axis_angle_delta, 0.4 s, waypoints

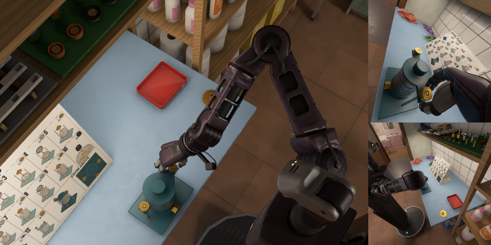R 396 -5 170, -1 0 -100, 65 76 -1, 32, tips 12 17 104, 20 61 105, 5 62 105, -9 34 55, -18 33 50. Base. Camera 160 277 1305, 24 -33 -91, -81 -59 1

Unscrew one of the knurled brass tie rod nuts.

position: 0.2 0.1 0.0; rotation: -0.01 -0.03 -1.00 20.0; gripper: 3.2; thumb: 0.0 -0.1 0.0; index: 0.0 0.1 0.0; middle: 0.0 0.0 0.0; ring: 0.0 0.0 -0.1; little: 0.1 0.0 -0.1
base: 0.0 0.0 0.0
